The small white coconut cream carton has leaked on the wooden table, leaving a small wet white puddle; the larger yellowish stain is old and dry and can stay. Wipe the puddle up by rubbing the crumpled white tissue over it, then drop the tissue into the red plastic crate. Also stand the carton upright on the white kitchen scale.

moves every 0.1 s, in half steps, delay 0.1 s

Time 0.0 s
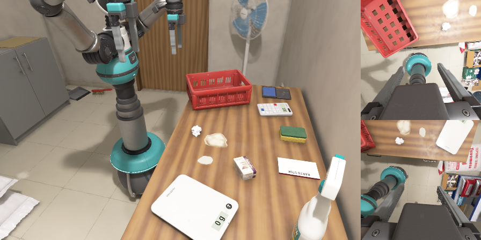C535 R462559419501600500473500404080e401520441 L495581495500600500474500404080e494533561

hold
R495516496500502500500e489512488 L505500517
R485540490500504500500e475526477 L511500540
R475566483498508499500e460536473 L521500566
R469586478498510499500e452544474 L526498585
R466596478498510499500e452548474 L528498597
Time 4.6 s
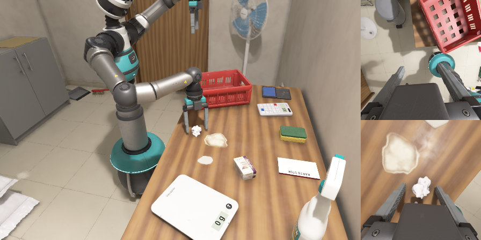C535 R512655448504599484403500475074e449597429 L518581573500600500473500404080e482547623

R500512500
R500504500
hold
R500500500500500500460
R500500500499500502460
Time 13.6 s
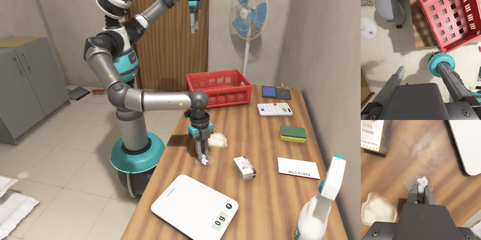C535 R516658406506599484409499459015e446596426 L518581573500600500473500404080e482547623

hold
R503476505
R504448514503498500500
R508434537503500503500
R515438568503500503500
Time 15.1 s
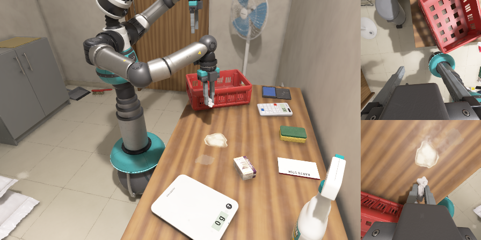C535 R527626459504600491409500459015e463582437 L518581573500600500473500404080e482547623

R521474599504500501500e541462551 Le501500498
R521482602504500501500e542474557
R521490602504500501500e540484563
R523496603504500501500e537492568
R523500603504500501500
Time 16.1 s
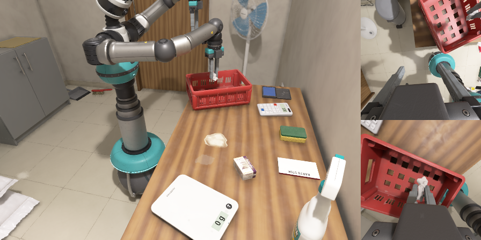C535 R538626514500600499409500458015e483575476 L518581573500600500473500404080e482547623

R503564512503500500505
R500548503503500500535
R500524500
hold
R501500498
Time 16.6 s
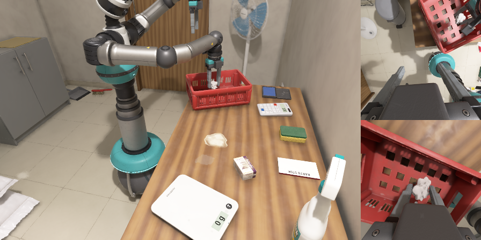C535 R538637516500600500409500458045e483581477 L518581573500600500473500404080e482547623

hold
R500500500
hold
hold
hold
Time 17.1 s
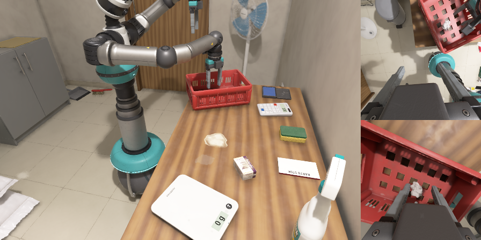C535 R538637516500600501409500458052e483581476 L518581573500600500473500404080e482547623

hold
R499478482496500499503
R499454463493500497505
R501438444489500494500e495460465 Le500502500
R505438430487498494503e490458461
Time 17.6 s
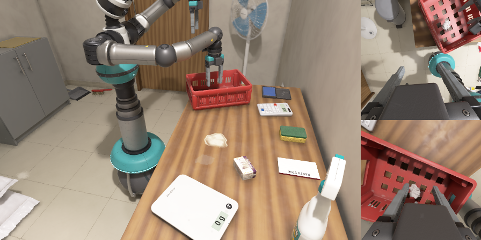C535 R538628509503600496409501458057e483576472 L518581573500600500473500404080e482548623

R507458411482498493500e488470457
R507484398481498492500e483484448
R507504395480498489500
R507516395480498489504
R507522395479498491500
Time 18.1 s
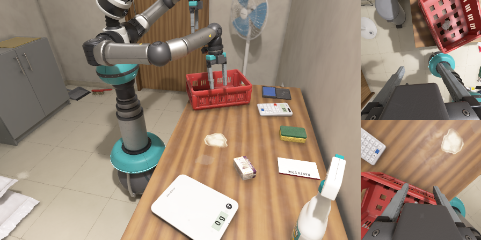C535 R540624481512597478410501456064e478573457 L518581573500600500473500404080e482548623

R509522397479498491500
R507520398480498489500
R507520398480498489503
R507520395479498491500e473504460
R507522395479498491500e475502464
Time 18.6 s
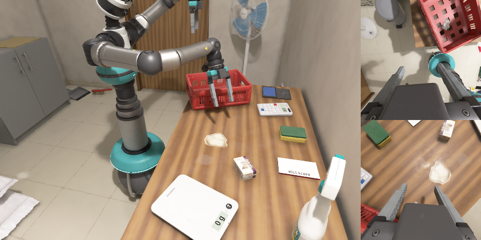C535 R542630455520590462411501455067e472575447 L518581573500600500473500404080e482548623

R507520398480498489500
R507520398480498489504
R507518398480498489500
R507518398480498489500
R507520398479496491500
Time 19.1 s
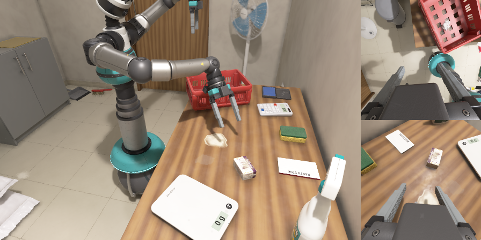C535 R545635427530579446412501453071e464578437 L518581573500600500473500404080e482548623

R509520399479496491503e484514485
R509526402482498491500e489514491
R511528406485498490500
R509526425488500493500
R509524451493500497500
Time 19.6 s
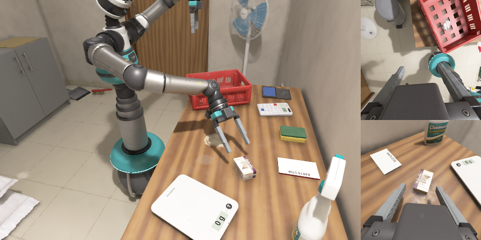C535 R547642400537566435413500451074e460583434 L518581573500600500473500404080e482547623

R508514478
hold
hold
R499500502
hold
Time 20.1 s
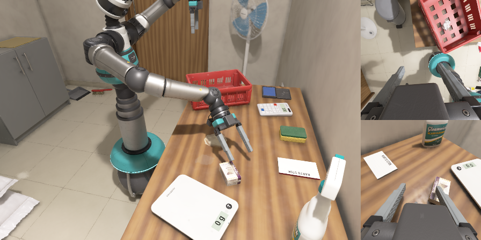C535 R548645395538564433413500451074e461586435 L518581573500600500473500404080e482548623

hold
hold
R478498490503510500500
R452498477506522502500
R432498466509530502500
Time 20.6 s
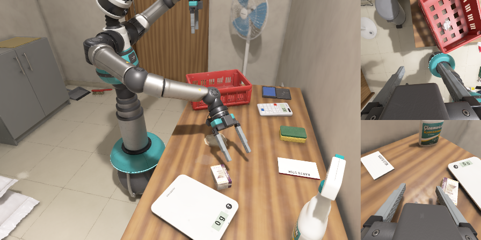C535 R543645393532566432409500458074e459585433 L518581573500600500473500404080e482548623

R424500464509534502500
R432506466507530503500
R451516471506522502497
R474526474503512503500
R490534477502506501496
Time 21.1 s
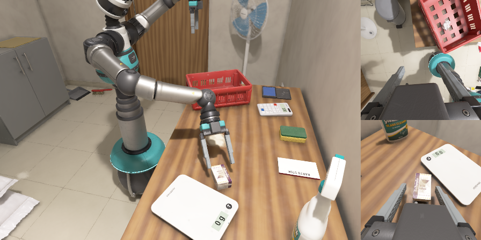C535 R528648384514571431402500480071e455586430 L518581573500600500473500404080e482548623

R502536481e517514514
R504536483
R506528487
R502522491500500500497
R501510496
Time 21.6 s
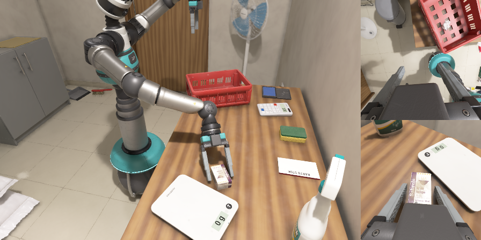C535 R528656380514571431402500481064e458590433 L518581573500600500473500404080e482548623

R500502497500498500497
hold
R500500500500500500497
hold
R500500500500500500497
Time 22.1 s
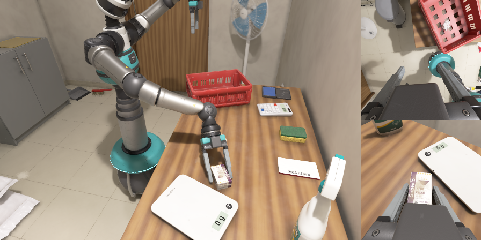C535 R528657379514571431402500480058e458591433 L518581573500600500473500404080e482548623

R500500500
R500500500500500500497
hold
R500500500500500500497
hold
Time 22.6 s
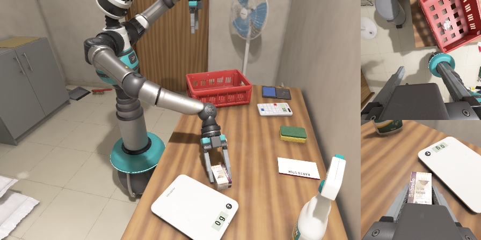C535 R528657379514571431402500480049e458591433 L518581573500600500473500404080e482548623

R500500500500500500497
hold
R497498503500500500497
R487486516500504500500
R472472532500510500500
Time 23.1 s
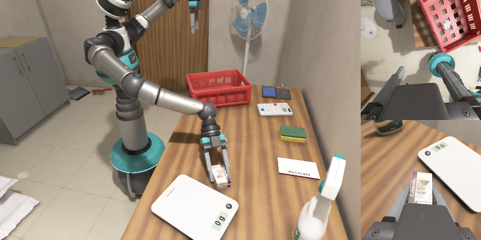C535 R528656380514571431402500481047e458591433 L518581573500600500473500404080e482548623

R454468551500520500500
R441472563500530500500
R435482571500540500500e498490496
R430494575500546500500e509498505
R433502574499546502500e512508510
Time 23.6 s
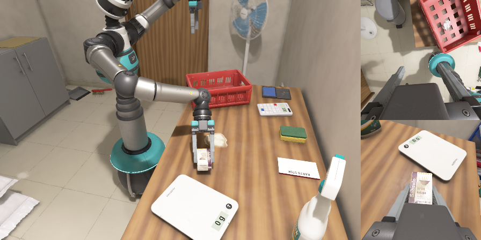C535 R513650396495571430400500507047e453586428 L518581573500600500473500404080e482548623

R438506568499542502500e512508510
R448510558500534500500e511512509
R460512547500526500500
R469518539500520500500
R474524533500514500500
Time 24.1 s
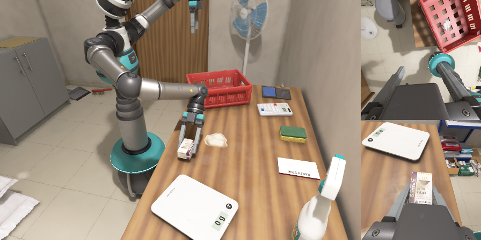C535 R498653413472571435408500539047e454590430 L518581573500600500473500404080e482548623

R480522525500508500500
R486518514500504500513
R494510508
hold
hold
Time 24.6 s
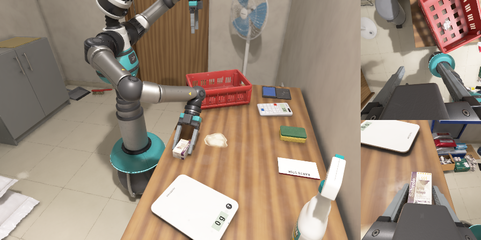C535 R495657416470571436410501543060e454592431 L518581573500600500473500404080e482548623

R500502500503500500500
R500504500515500494500
R498504499528500487500
R498504499541500481500
R500506500550500476500
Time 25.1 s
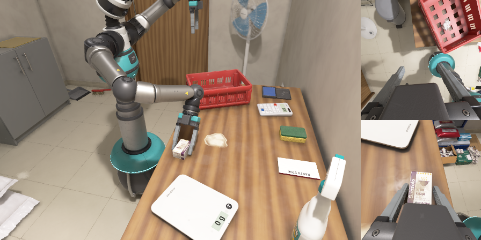C535 R495657416477584451410500543060e447590426 L518581573500600500473500404080e482548623

R500506500554500474500
R499504502554500474500e433484469
R499504502554500474500
R500502503554498474500
R500502503554498474500
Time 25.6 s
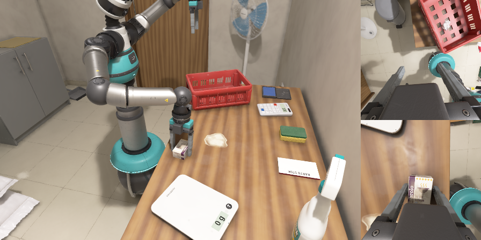C535 R495658417500600500410500543060e429587418 L518581573500600500473500404080e482548623

R500500503556500475500
R500500503556500475500
R500500503553500476500
R500500503542500480500
R500500503528500487500
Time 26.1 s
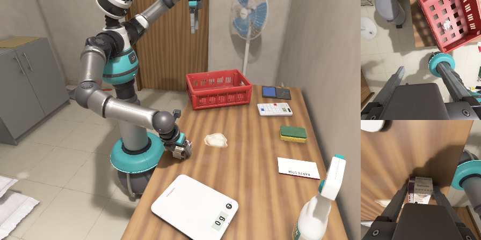C535 R495657417521588543410500543060e422589417 L518581573500600500473500404080e482548623

R502500504515500494500
hold
hold
hold
R499500502500500500497
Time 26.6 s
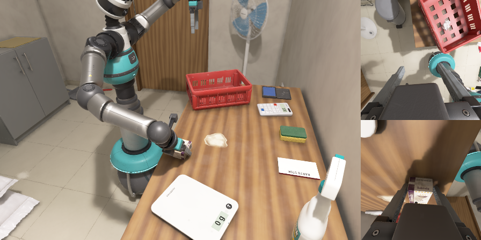C535 R496657417525582552410500544060e423591417 L518581573500600500473500404080e482548623

hold
R500500500500500500497
R500500500500500500497
hold
R500500500500500500497
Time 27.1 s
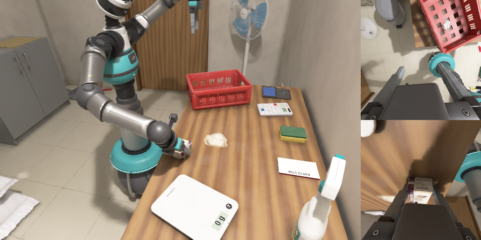C535 R495657417526582552410500544054e423591417 L518581573500600500473500404080e482548623

hold
R500502500500500500497
hold
R500500500500500500497
hold
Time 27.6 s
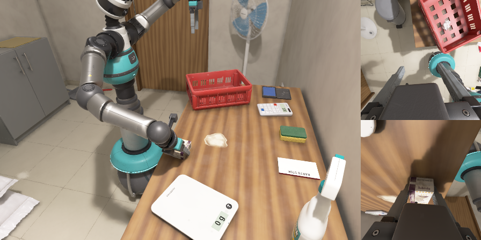C535 R495657417526582552410501544048e423591417 L518581573500600500473500404080e482548623

R500500500500500500497
R500492490493498502500
R501478473481494505500
R502462456467490507500
R504452441457488509500
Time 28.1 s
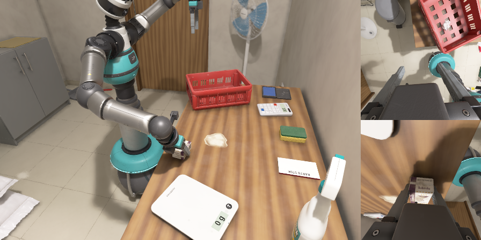C535 R496654413522587544409503541047e423590417 L518581573500600500473500404080e482548623

R504456434451488510500
R505466433450488508500
R505476433450488508500e513480500
R504482434451488510500e514484501
R506484435451486510500e514488501
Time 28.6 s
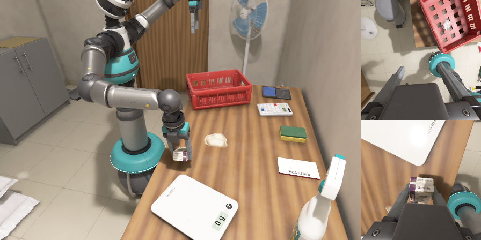C535 R497644395511599502404510526047e426583417 L518581573500600500473500404080e482548623

R506488435450486511500e510494503
R507488437448488510500e510500503
R507486437450488508500e509498502
R507486434450486508500
R509486435450486508500
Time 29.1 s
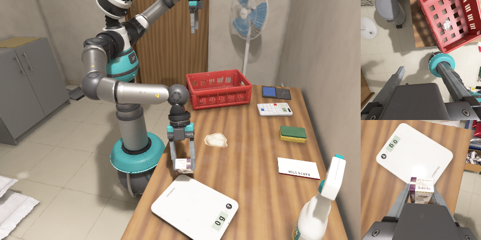C535 R499641377505590456401510509047e430581417 L518581573500600500473500404080e482548623

R509488438451488510500
R507492437454488509500
R508498439458488507500
R507508447467492507500
R505516458479494504500
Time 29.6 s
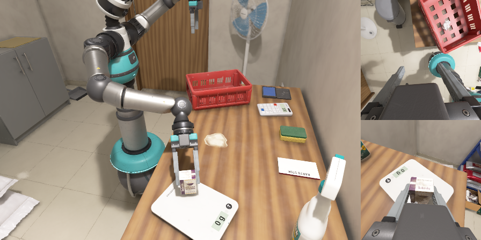C535 R501639360506564423400502494047e433584418 L518581573500600500473500404080e482548623

R505516471488496503500
R501512483
R501504493497500500500
R500500500498500499500
hold
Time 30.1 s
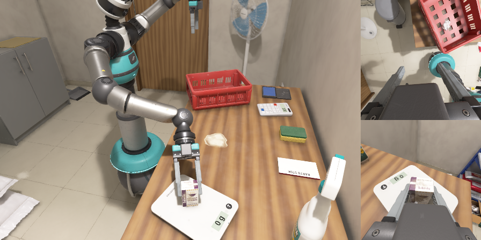C535 R502642354506557418400500492047e436588420 L518581573500600500473500404080e482548623

hold
R500502500
R500504500
R500506500
R500506500
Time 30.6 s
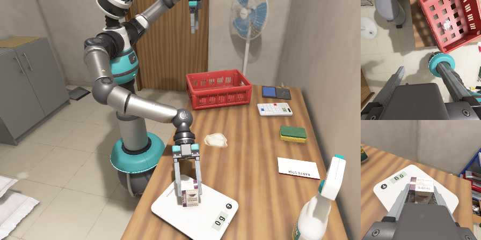C535 R502643354506557418400500492047e436588420 L518581573500600500473500404080e482548623

R500500500
hold
hold
hold
hold
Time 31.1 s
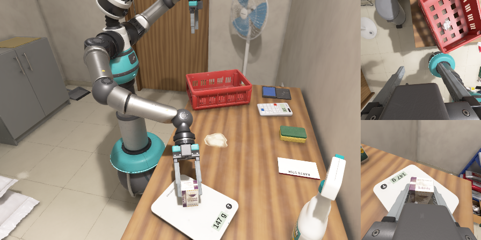C535 R502643354507557418400500492047e436588420 L518581573500600500473500404080e482548623

hold
R500500500500500500519
hold
hold
hold
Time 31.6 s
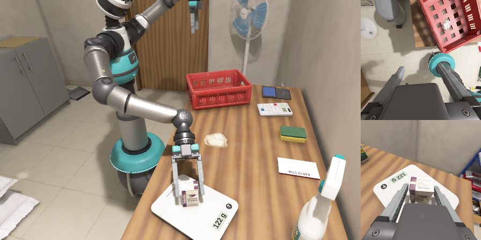C535 R502643354507557418400500492065e436588420 L518581573500600500473500404080e482548623

R500498500
R498484512
R497464529
R496444543
R496428553
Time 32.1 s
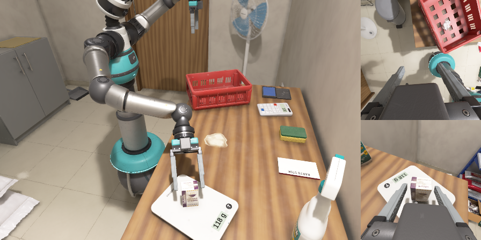C535 R501636360507557418400500492066e432585418 L518581573500600500473500404080e482548623

R495424557
R495424557
R495436547
R497452536
R498474522
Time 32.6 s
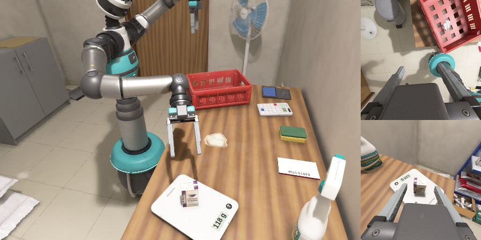C535 R500618373507557418400500492066e429580417 L518581573500600500473500404080e482548623

R499490507
hold
hold
hold
hold
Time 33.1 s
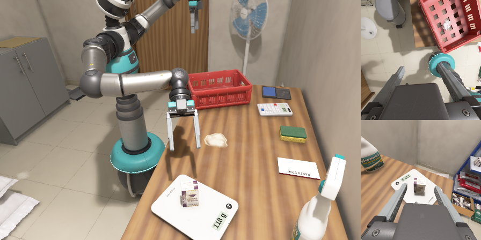C535 R500616375507557418400500492066e429579417 L518581573500600500473500404080e482548623

hold
hold
hold
hold
hold
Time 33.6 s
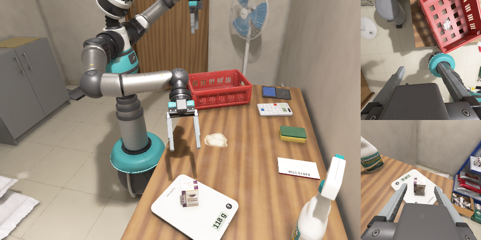C535 R500616375507557418400500492066e429580417 L518581573500600500473500404080e482548623

hold
hold
hold
hold
hold
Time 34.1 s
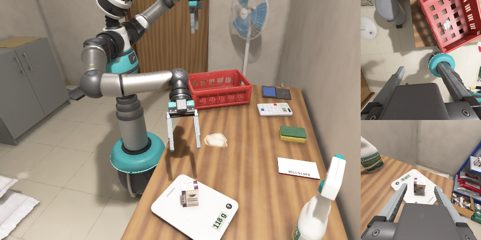C535 R500616375507557418400500492066e429580417 L518581573500600500473500404080e482548623

hold
hold
hold
hold
hold
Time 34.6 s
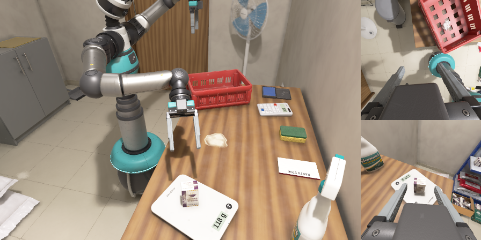C535 R500616375507557418400500492066e429580417 L518581573500600500473500404080e482548623

done
